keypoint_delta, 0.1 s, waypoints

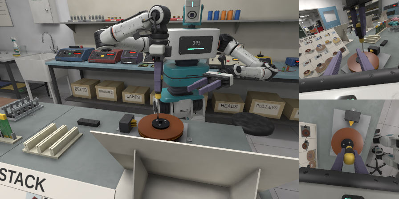R 34 232 637, -1 100 -1, 22 1 98, 29. L 191 254 655, -82 16 -55, -54 9 84, 52. Base. Camera 463, 0 41 91, 100 1 0

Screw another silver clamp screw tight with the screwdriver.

R499502502531500512472500485 L500500499500500501500500501 B500500500
